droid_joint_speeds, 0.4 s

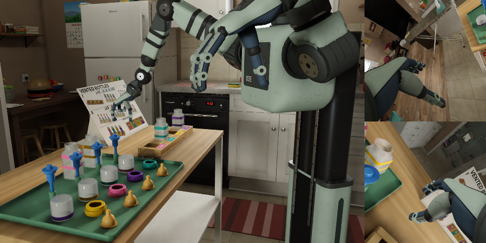R joints 130 19 -39 105 -21 13 -1, 467 -498 157, -1 0 -100, 87 -49 -1, 58, tips 13 4 105, 20 75 105, 6 74 106, -8 34 55. L joints 153 -8 -77 119 -69 -18 -22, 387 408 395, 0 0 -100, -100 0 0, 81, tips 13 10 103, 18 -89 104, 3 -90 105, -11 -90 102. Torso joints 791. Base. Camera 571 820 442, -26 -94 -23, -96 27 -1

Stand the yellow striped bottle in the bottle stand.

[-0.21, -0.38, 0.46, -0.33, 0.44, -0.23, 0.60, 0.28, 0.000, 0.000, 0.000, 0.000, 0.000, 0.000, 0.000, 0.000, 0.000, 0.000, 0.000, 0.000, 0.00, 0.00, 0.00, 0.00, 0.00, 0.00, 0.00, 0.00, 0.000, 0.000, 0.000, 0.000, 0.000, 0.000, 0.000, 0.000, 0.000, 0.000, 0.000, 0.000, 0.000, 0.000, 0.000, 0.000]
